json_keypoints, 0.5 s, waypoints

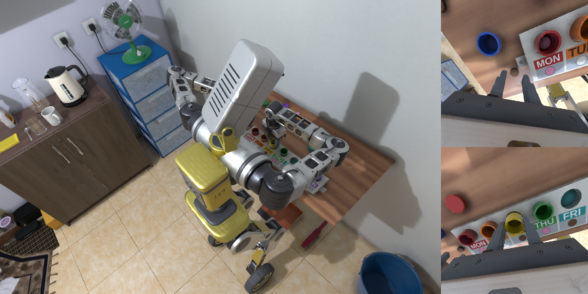R 337 70 49, 0 0 -100, -12 -99 0, 37. L 291 267 38, 0 0 -100, -54 -84 0, 33. Base. Camera -236 -494 1047, 29 56 -78, 78 -61 -15
{"right": {"points": [336.5, 69.6, 168.9, 340.1, 98.1, 48.9, 333.1, 41.3, 48.8]}, "left": {"points": [291.5, 266.8, 157.8, 277.0, 244.3, 37.9, 305.5, 288.8, 37.8]}, "base": [0.0, 0.0, 0.000]}

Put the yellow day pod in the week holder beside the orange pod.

{"right": {"points": [336.7, 69.5, 152.0, 340.0, 96.4, 32.0, 333.4, 42.9, 32.0]}, "left": {"points": [291.6, 266.9, 134.5, 277.1, 244.4, 14.6, 305.6, 288.9, 14.4]}}
